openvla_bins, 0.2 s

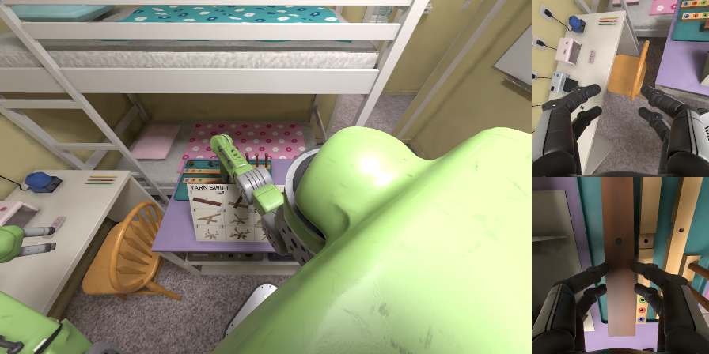R -188 15 950, 0 61 79, 2 -79 61, 26, tips 18 -21 145, 18 22 145, -18 27 146, -18 -28 146. L -560 147 413, -44 21 87, 90 5 44, 56, tips 18 36 146, 18 -36 146, -18 -36 146, -18 36 146. Base. Head -50 52. Camera 865, 0 -61 -79

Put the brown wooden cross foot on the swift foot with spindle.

128 128 128 128 128 128 23 128 126 128 128 131 130 128 131 129 128 125 129 128 128 128 128 128 128 113 128 128 128 128 128 128 128 128 128 128 128 128 128 128 128 128 128
